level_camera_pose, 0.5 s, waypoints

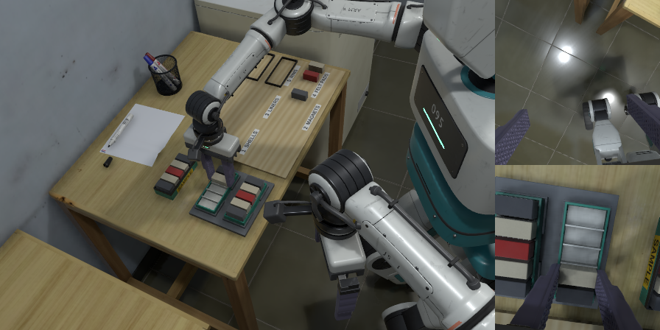R -172 988 734, 0 100 0, -89 0 46, 46. L 64 736 340, 0 100 0, -13 0 99, 128. Base. Camera 1036, -8 79 61, 99 10 0
R457747433500600500411500546046 L516684335500600500487500599128 B500500500

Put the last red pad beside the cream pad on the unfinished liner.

R457746434500600500411500546061
